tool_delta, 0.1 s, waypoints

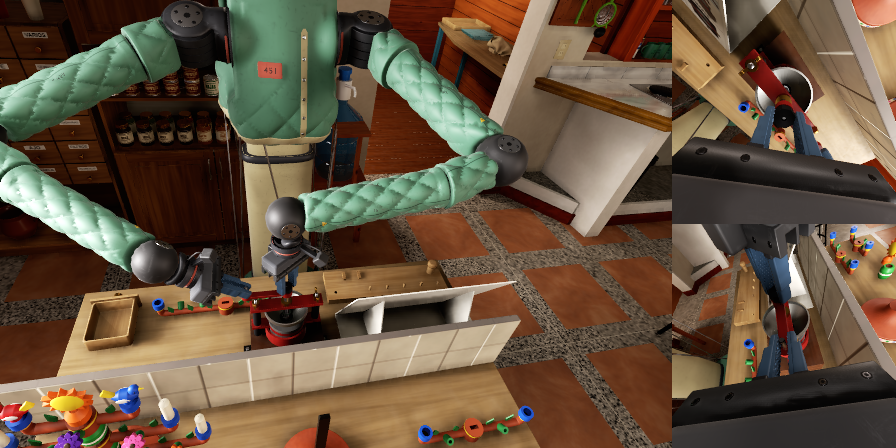R -152 721 584, 80 57 17, 21 0 -98, 11. L -56 718 604, 0 100 0, -63 0 -78, 27. Base. Camera 975, 6 65 76, 100 -9 0

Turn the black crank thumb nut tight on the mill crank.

R501501500500500500499 L499499500500500564490 B500500500
